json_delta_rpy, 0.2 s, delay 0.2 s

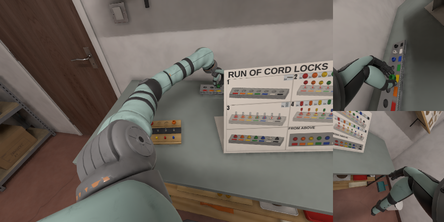R 428 -185 278, 0 0 -100, 100 0 0, 81, tips 13 -10 103, 18 89 104, 3 90 105. L 593 542 66, 0 -1 -100, -100 -4 0, 13, tips 12 -26 105, 20 -51 106, 6 -51 105. Base. Head 62 39. Camera 109 77 514, 26 68 -68, 88 -46 -13

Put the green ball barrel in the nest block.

{"right": {"position": {"x": 0.1, "y": -0.6, "z": -0.1}}, "left": {"position": {"x": 13.7, "y": 0.7, "z": -7.9}, "rotation": {"roll": 0.0, "pitch": 0.0, "yaw": -1.3}, "grip": 0.11}}
